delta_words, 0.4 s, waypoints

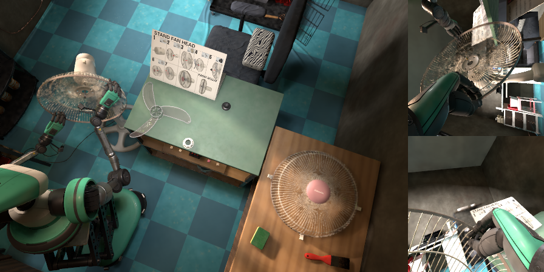R -485 1281 670, -5 22 97, 82 -55 17, 1, tips 16 31 124, 26 46 124, 4 47 122, -12 48 121, -27 51 109. L -846 1513 572, -5 27 96, -81 55 -19, 0, tips 16 -42 124, 22 -54 125, 5 -59 123, -12 -58 120, -27 -56 108. Base. Camera 2259, 0 96 28, 100 0 0

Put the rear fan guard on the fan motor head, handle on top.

R left 11 down 4 away 29 tipaway 3 close 1t507534485i494489495m500496497r500498499l501495498 L left 3 down 13 away 29 tipaway 2 ccw 2 tipright 1t505469484i497518491m499502499r500501500l500500500 B500500500
